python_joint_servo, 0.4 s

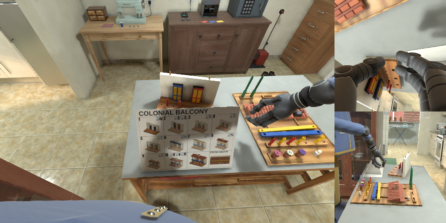R joints 107 58 -115 122 -46 4 -26, 692 -182 939, 19 47 -86, -98 5 -19, 19, tips 0 -21 177, 15 20 178, -15 20 178. Torso joints 670. Base. Camera 128 23 1483, 60 25 -76, 38 -93 -1
arm.servo_j([1.860, 1.006, -2.010, 2.132, -0.799, 0.070, -0.452])
arm.gripper.move(0.019)
arm.move_thumb(0.000, -0.021, 0.177)
arm.move_index(0.015, 0.020, 0.178)
arm.move_middle(-0.015, 0.020, 0.178)
torso.move(0.670)
base.move(0.000, 0.000, 0.000)

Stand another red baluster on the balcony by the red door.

arm.servo_j([1.893, 1.164, -2.064, 2.110, -0.845, 0.163, -0.673])
arm.move_index(0.015, 0.019, 0.178)
arm.move_middle(-0.015, 0.021, 0.178)
